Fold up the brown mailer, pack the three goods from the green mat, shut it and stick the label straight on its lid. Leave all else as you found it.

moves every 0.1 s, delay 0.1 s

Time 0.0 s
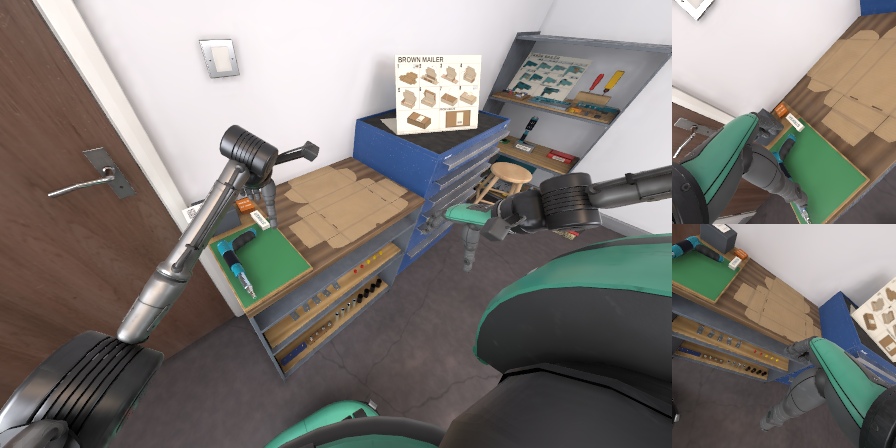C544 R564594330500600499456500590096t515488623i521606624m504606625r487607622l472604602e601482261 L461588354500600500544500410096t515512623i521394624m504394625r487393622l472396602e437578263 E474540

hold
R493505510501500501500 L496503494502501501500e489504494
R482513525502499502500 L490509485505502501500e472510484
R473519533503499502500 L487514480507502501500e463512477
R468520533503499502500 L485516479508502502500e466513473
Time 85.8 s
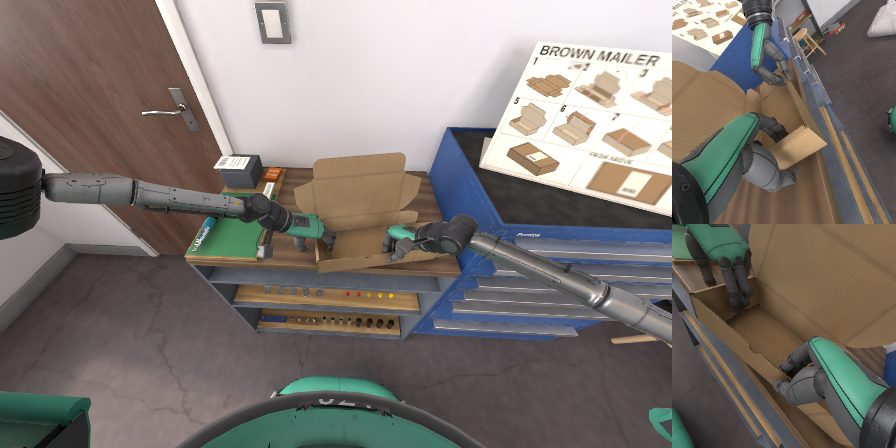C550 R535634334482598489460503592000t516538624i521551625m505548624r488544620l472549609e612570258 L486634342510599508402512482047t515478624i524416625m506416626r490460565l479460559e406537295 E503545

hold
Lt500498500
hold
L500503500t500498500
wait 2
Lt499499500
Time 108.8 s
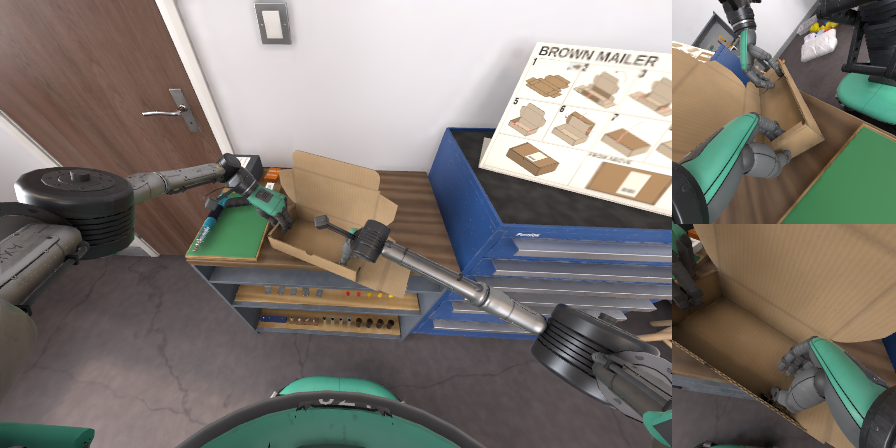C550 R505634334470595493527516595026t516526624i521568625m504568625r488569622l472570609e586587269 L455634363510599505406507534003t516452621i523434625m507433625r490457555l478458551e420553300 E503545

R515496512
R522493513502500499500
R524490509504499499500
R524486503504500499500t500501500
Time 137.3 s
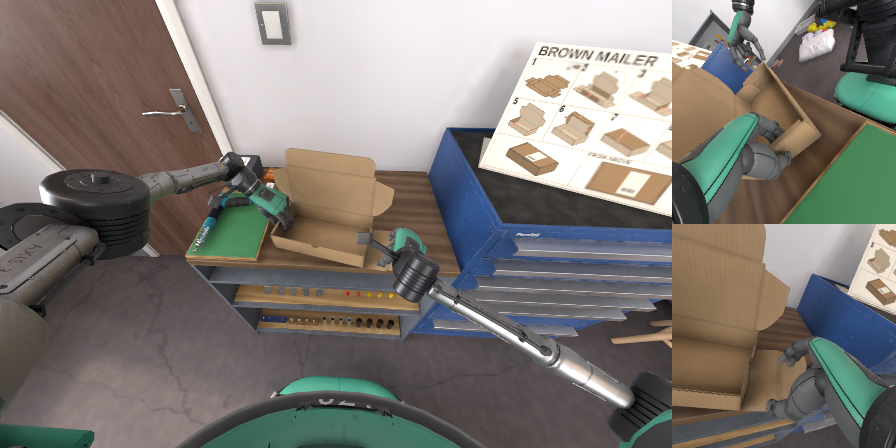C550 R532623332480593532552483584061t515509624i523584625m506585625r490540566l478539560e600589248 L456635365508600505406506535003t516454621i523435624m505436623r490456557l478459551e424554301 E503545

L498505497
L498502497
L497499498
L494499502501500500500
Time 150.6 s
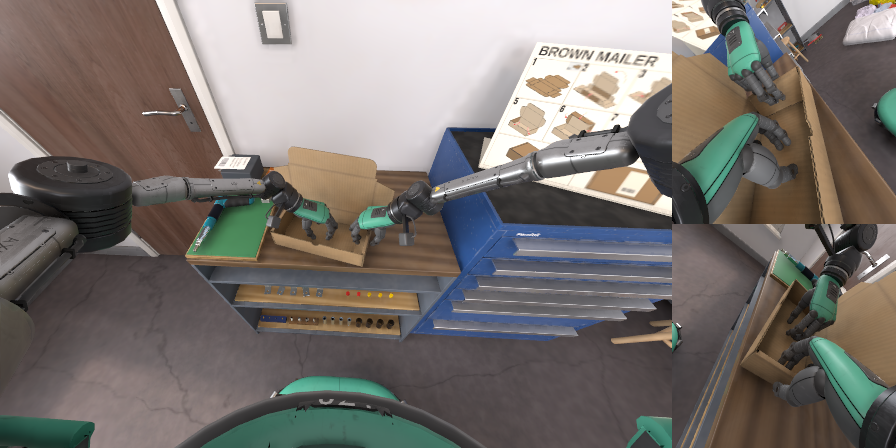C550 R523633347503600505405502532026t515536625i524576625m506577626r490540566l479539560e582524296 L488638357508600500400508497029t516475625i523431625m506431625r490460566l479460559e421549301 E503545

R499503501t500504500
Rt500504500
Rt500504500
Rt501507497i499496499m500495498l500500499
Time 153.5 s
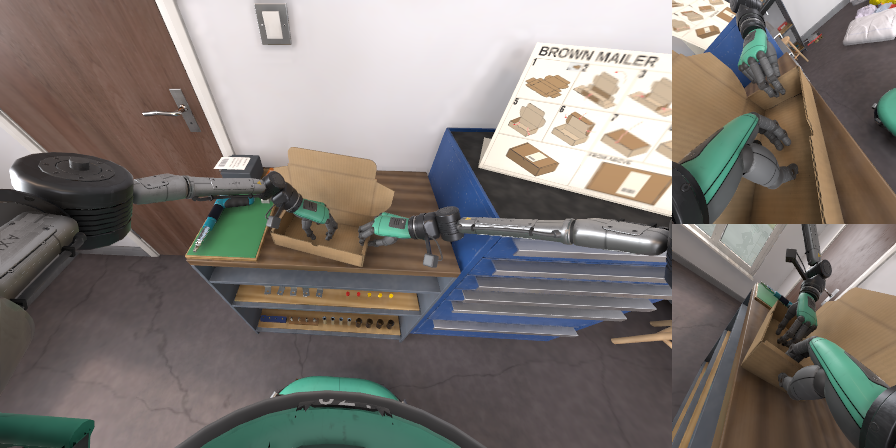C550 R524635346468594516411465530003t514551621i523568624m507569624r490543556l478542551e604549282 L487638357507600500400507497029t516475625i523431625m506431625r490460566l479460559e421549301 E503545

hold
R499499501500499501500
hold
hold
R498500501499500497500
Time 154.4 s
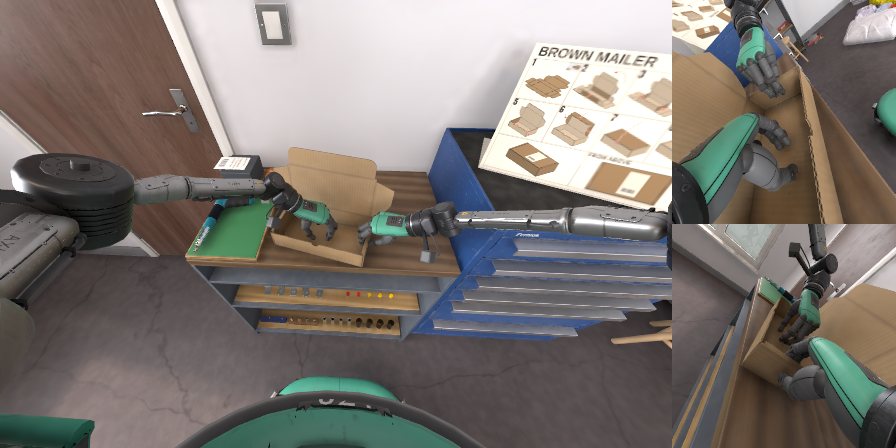C549 R524635346478597513408475531003t514550621i523568624m506569624r490543556l478542551e600541287 L487638357507600500400507497030t516475624i523431625m506431625r490460566l479460559e421549301 E503545

R498505501497499490500
R499507501497500492500
R500508501497500494500
R500510500498500495500 Lt496504502
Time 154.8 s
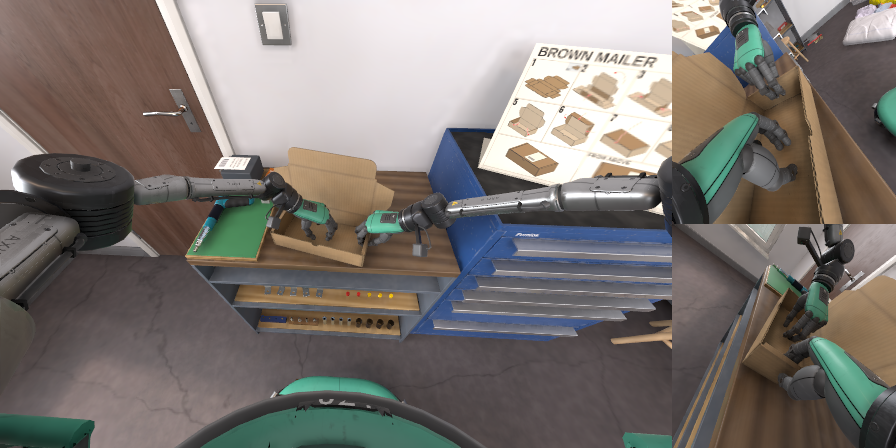C549 R524635347489599509406487532003t515550621i523568624m506569624r490543556l478542551e594534292 L487638357508600500400508497029t515475624i523431625m506431625r490460566l479460559e421549301 E503545

R500511501
hold
R501511500498499498500t505527483i499486496m499486495
hold
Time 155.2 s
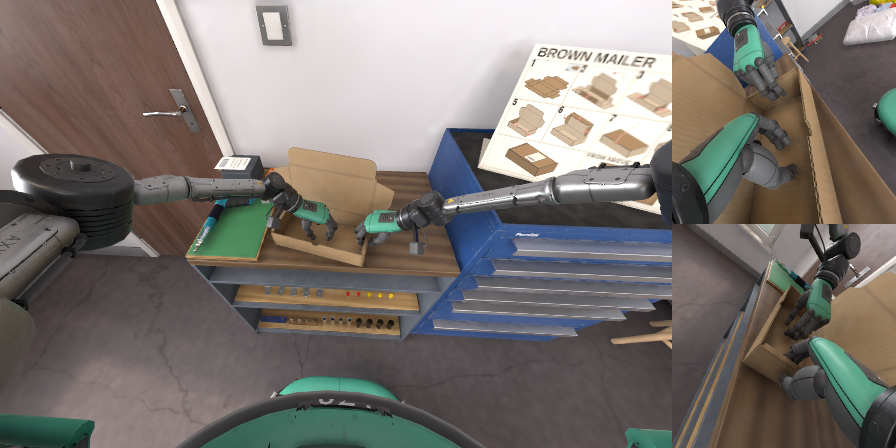C549 R524635347492599509406489532003t514550621i523568624m506569623r490543556l478542551e592533293 L488638358508600501400508497029t515475625i523431625m506431625r490460566l479460559e421549302 E503545

hold
R500508501t505525485i498486496 L498502499
R500505501498500498500t505524486i498487496m500487495 L498487499t497504501
Rt505523487i499488497m500487496 L498470500502500498500t500505500
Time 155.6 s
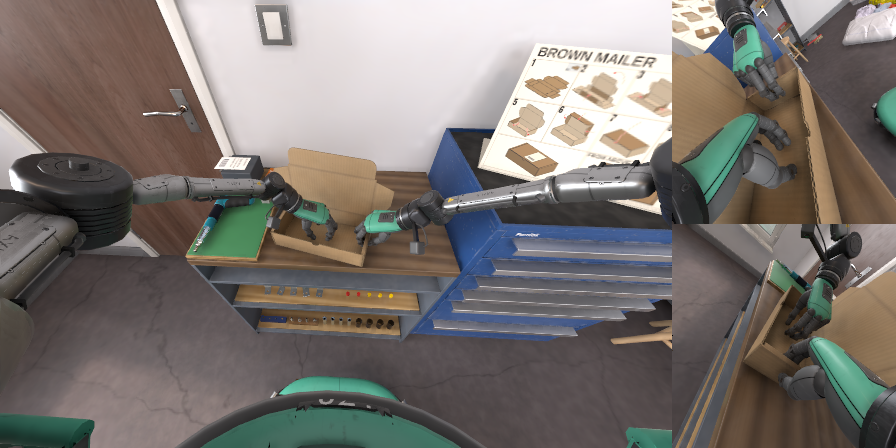C550 R524634346492599508406490531003t514551621i523568624m506569624r490543556l478542551e592532292 L487637356507600500400507498031t512477625i523431625m506431625r490460566l479460559e419547301 E503545

Rt504522488m500488496 L496461495504500498500t502499499
Ri499489497 L489465483507500499500t503497499
Rt504521488 L481474474509500499500
L472486470508500498500
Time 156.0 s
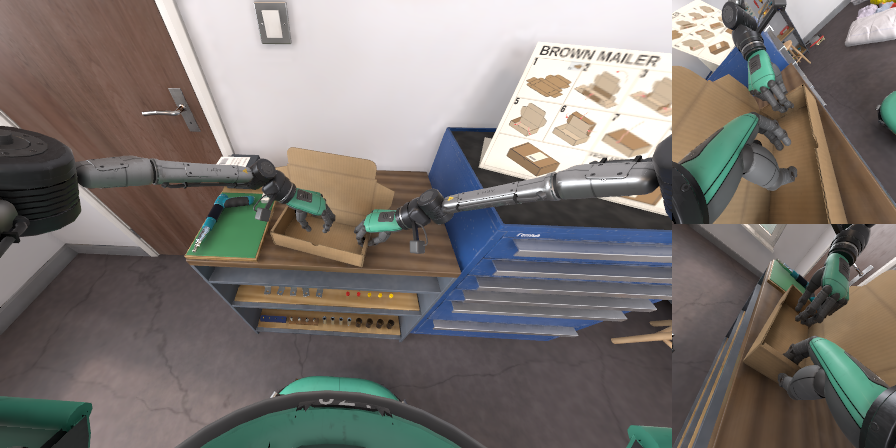C550 R524634346493599508405491531003t515550621i523568624m506569624r490543556l478542551e592532292 L484623351509599509400509498031t514477625i523431625m506431625r490460566l479460559e405535294 E503545

Rm500489496 L465498471505500498500
L461506476504500499500
Rt504521489 L461512483504500500500
R500504499 L469523494503500500500
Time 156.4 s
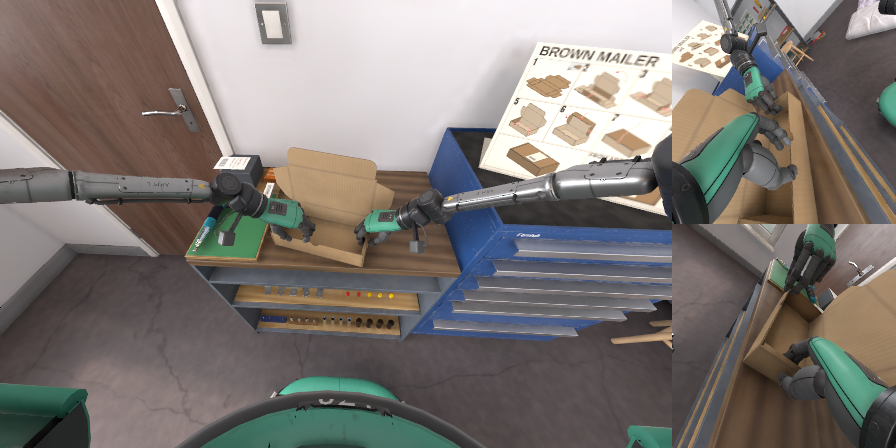C550 R524634346493599508405491531004t515550621i523568624m507569624r490543556l478542551e592532292 L469622340511598518401511499030t515476625i523431625m506431625r490460566l479460559e390534281 E503545

R500502499499500498500 L480531502
R500501500 L491527508
R500500500 L499518510
R502500502 L503509509
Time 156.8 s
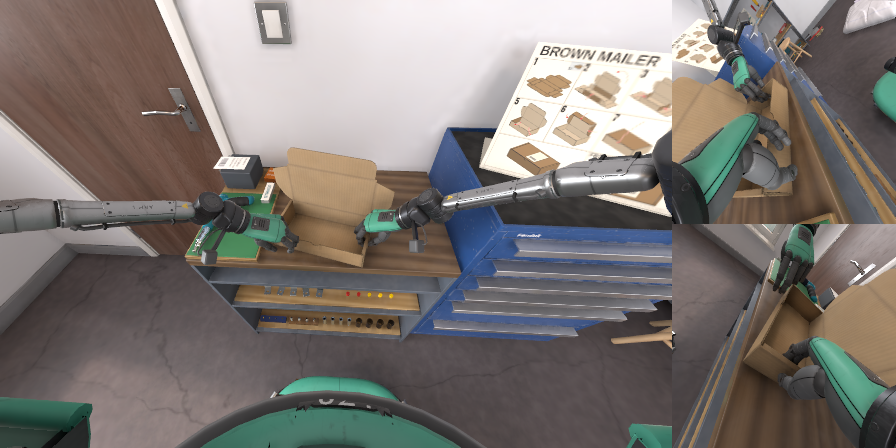C550 R524634345494600507405492531004t515550621i523568624m507569624r490543556l478542551e591530292 L462632341511597520401511499030t515476625i523431625m506431625r490460566l479460559e391541281 E503545

R504500505 L504503508
R506500510500501499500 L505500512500501500500
R508500515 L507500517m500500501
R510501519500501500500 L510500521500501500500
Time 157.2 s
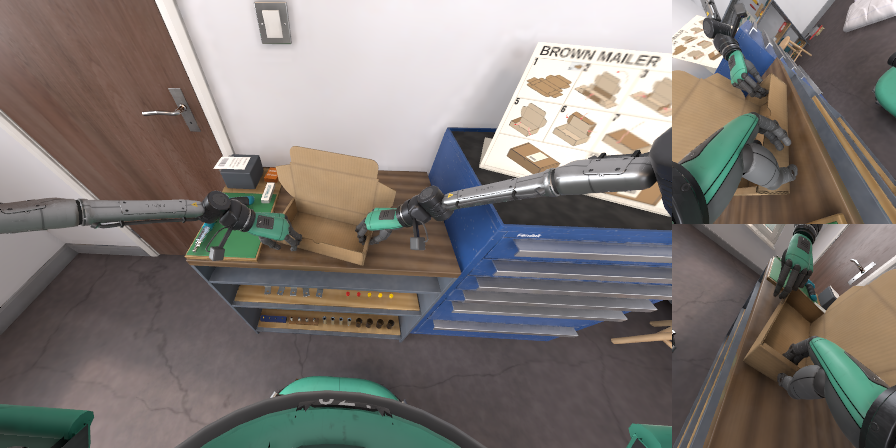C550 R526634349495600507406493532004t515550621i523569624m507569624r490543556l478542551e590531293 L464634346511597520401512500030t515476625i523431625m506431625r490460566l479460559e394543285 E503545

R511500520500502500500 L512501524500502500500m501500501
R512500521e499511501 L512500525
R513501522500502500500e500514500 L512500525500501500500
R513501521e499515500 L512500524500501500500
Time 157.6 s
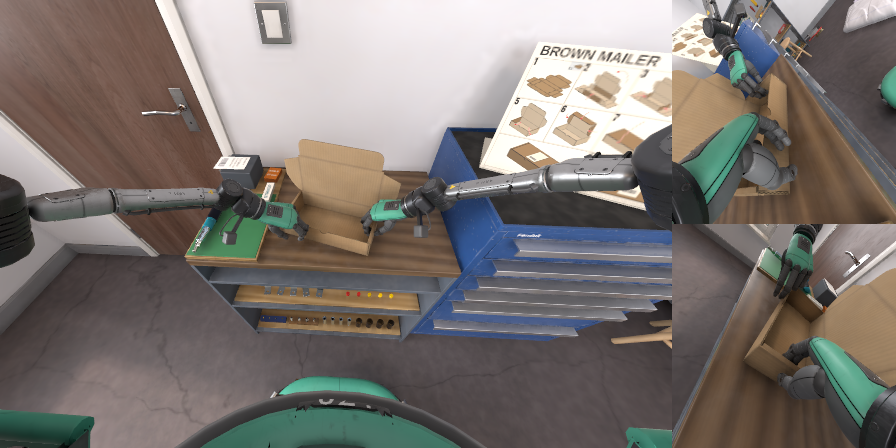C550 R531634357495600507406493534004t515550621i523569624m507569624r490543556l478542551e589535293 L468634356512597519401512502030t515476625i523431625m507431626r490460566l479460559e403546291 E503545

R512500520e497513500 L511500522501501500500
R510501517500501500500e497513500 L509500519501501500500m499500500
R508501513500502499500e498511500 L507500516500501500500m499500499
R505501507 L504500509
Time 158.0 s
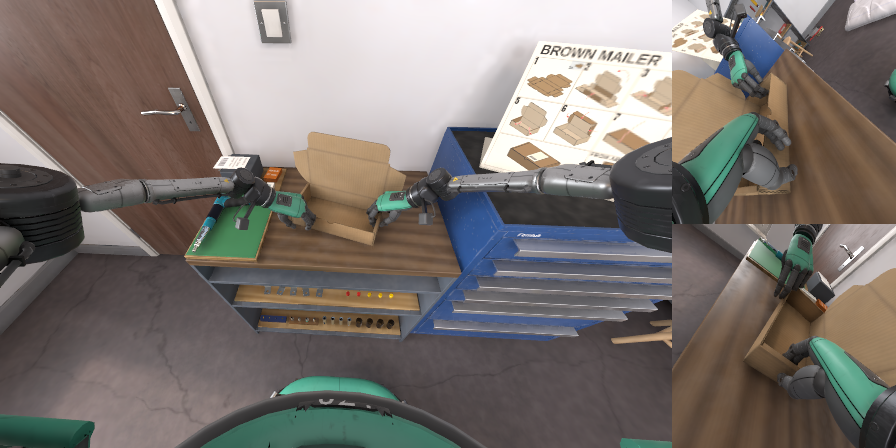C550 R535634365495600507407493536004t515550621i523569624m507569624r490543556l478542551e588541293 L473634365512597519401512504030t515476625i523431625m507431626r490460566l479460559e411549296 E503545

L502500504
hold
hold
Rt502516491i499492498m499492497 L497491495t500503500i500497501m500496501
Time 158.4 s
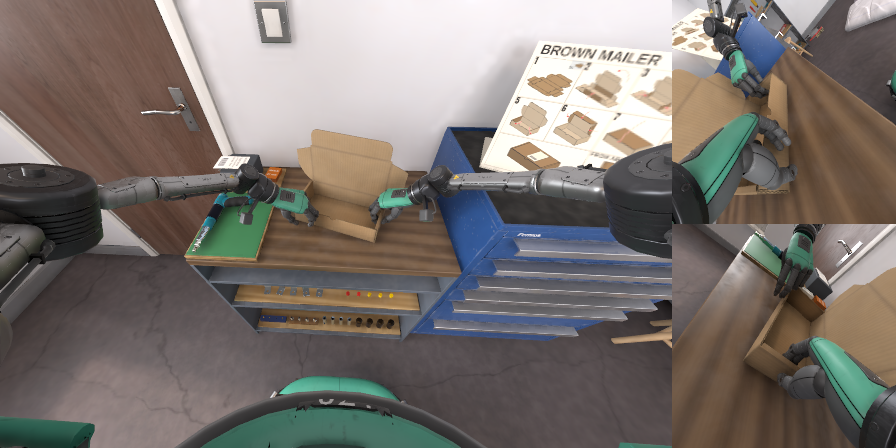C550 R536634367496600507407493536004t515550621i523569624m507569624r490543556l478542551e588541293 L473634367512597519401512504030t515476625i523431625m506431625r490460566l479460559e412549296 E503545

Rt501506497i500497499m500497499 L493480491t500508500i500491501m500490501
Rt500499500i500501500m500501500 L488472491t500509500i500490500m500490500
R500499500t500499500i500501500 L485467493
R500489500t500498500i500501500m500501500 L479465494499500501500
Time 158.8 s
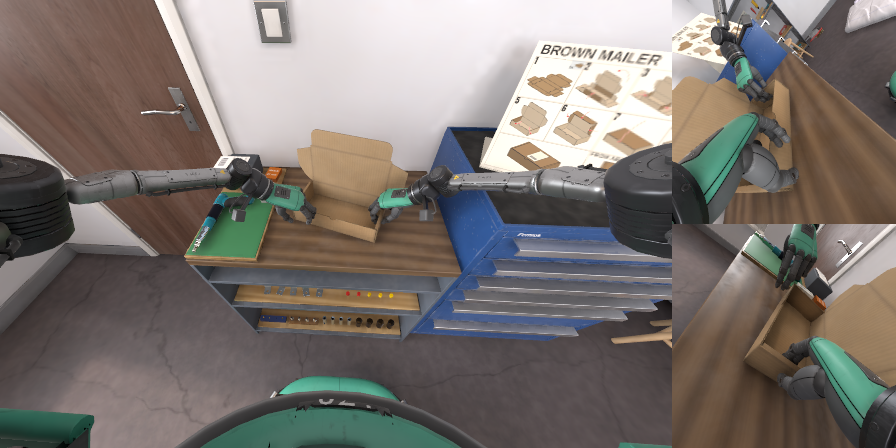C550 R536634367496600507407493536007t515549622i524570624m507571624r490543556l478542551e588541293 L470625364512597519401512504046t515483625i523422625m506422626r490460566l479460559e404541293 E503545

R500478500t500498500i500502500m500502500 L474464495498499502500
R500470499t500491500i500506500m500506500r500499501l500499501 L470465493497496505500
R501467495t500477502i500512501m500512501r500498504e513479493 L468468490495494508500
R506464487t500471503i500515501m500514501r500499503l501498505 L466471488494493508500
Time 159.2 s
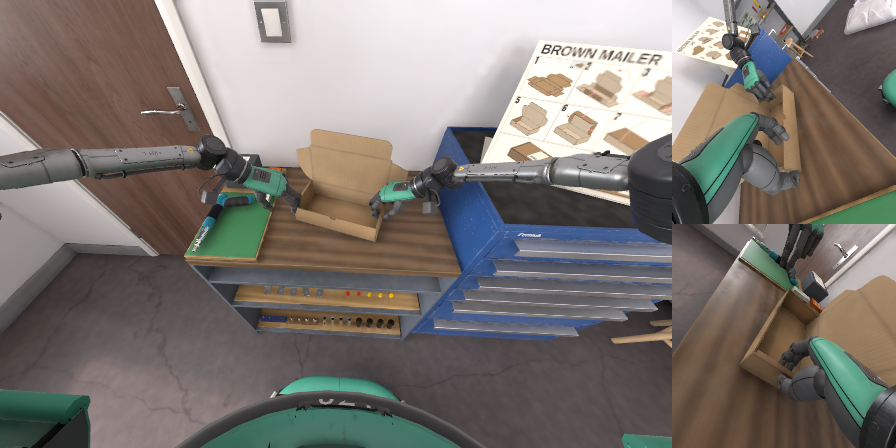C550 R536624366496600507407494536017t515543622i524575625m507575624r490542557l478542551e592533291 L458610360506598517400507500050t515485625i523421625m506420625r490460566l479460559e395531286 E503545

R509465480t500477502i500509501m500509501r500499507l501499503e526475481 L465474486494493508500
R506478485i500503500m500503500l501499506 L464477484495493508500
R502492494t500495500i500498500m500498500r500499505 L463479482495494508500e482491477
Ri500496500m500497500r500500502l500499504 L461483481494494508500e482498476
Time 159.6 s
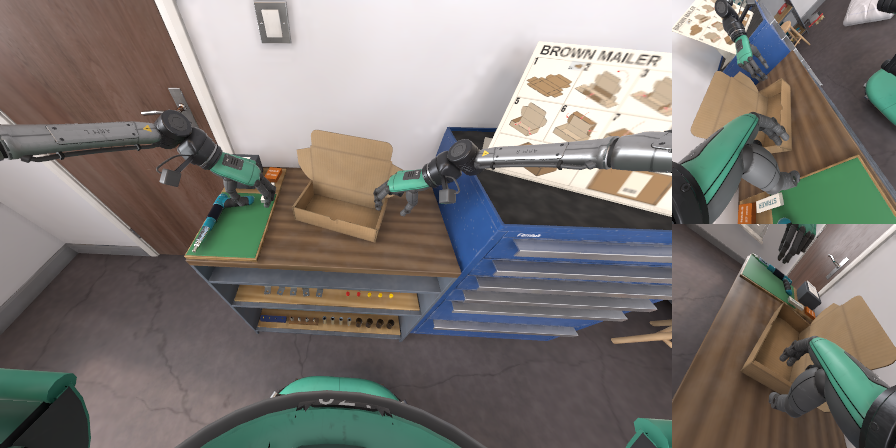C550 R539613361496600508407493537054t515517624i524586626m507586625r490541563l478540556e599526287 L444600355495599510401496491050t515485625i523421625m506420625r490460566l479460559e389525279 E503545

R499500501500500500500i500496500m500496500r500500501 L463487483495494507500e483503477
Rt500499500i500496500m500496500r500500501 L477492489497496504500
Ri500496500m500496500
hold
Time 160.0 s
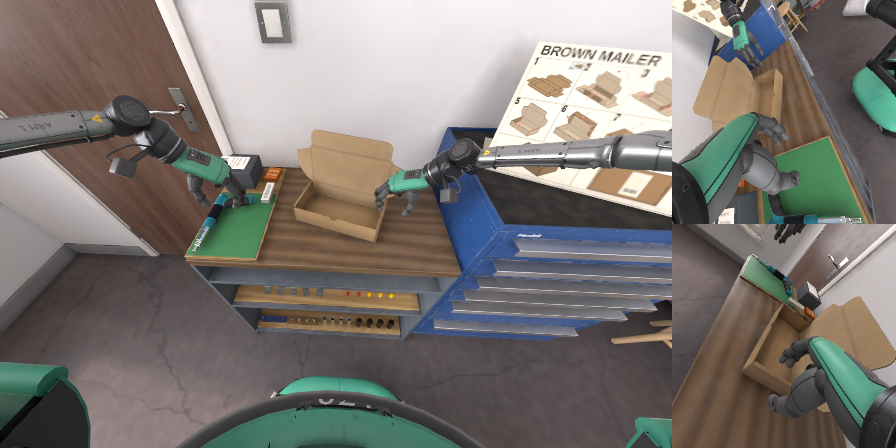C550 R539613360496600508407493537051t515515624i524581626m507581625r490540566l478539559e599526286 L430594347486599503402487483050t515485625i523421625m506420625r490460566l479460559e383525270 E503545

hold
hold
hold
R500499499
